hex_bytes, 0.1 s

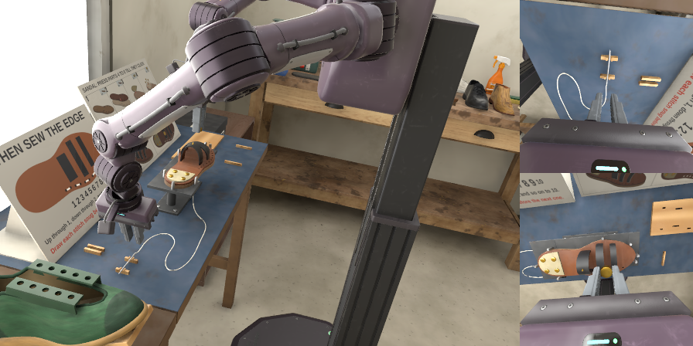R -107 446 1143, 0 100 0, 21 0 98, 21. L -194 587 800, 7 94 33, -98 0 21, 14. Base. Camera 646, 6 44 89, 99 -14 0

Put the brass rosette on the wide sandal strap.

7DE7487EC800800800E5C8057FF7FF800800800DEA800800800
